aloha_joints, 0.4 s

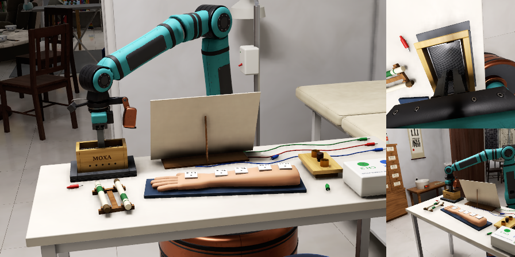R joints 33 0 107 0 72 -145, 554 -318 89, 0 0 -100, -93 -38 0, 13. Camera 2256 375 698, -93 -21 -30, -21 98 -3
[0.573, 0.002, 1.871, 0.002, 1.262, -2.532, 0.11]

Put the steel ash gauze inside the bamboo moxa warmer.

[0.574, 0.014, 1.909, 0.003, 1.213, -2.533, 0.00]
